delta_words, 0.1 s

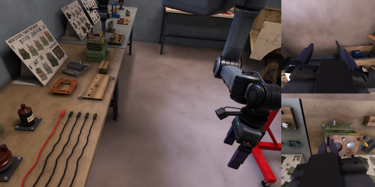R -245 468 1521, 1 100 0, 16 0 -99, 16. L 325 480 408, -11 99 -6, -26 -9 -96, 94. Base. Camera 673, 5 57 82, 100 -8 0

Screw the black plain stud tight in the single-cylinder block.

R ccw 26 close 16 L right 0 B500500500
